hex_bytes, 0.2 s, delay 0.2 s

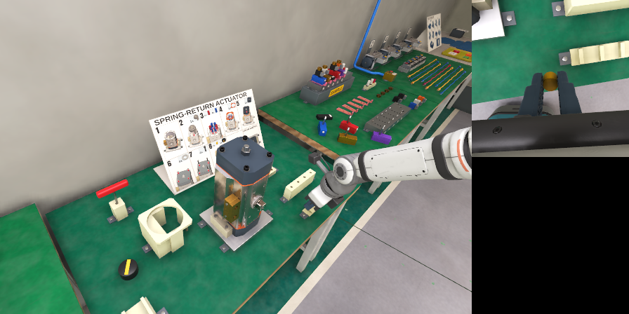R 280 595 501, -12 95 30, 77 -10 63, 16. Base. Camera 1451, 5 65 76, 100 -8 0

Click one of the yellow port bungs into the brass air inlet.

8306E67DD7CF9C785BFFF800800800
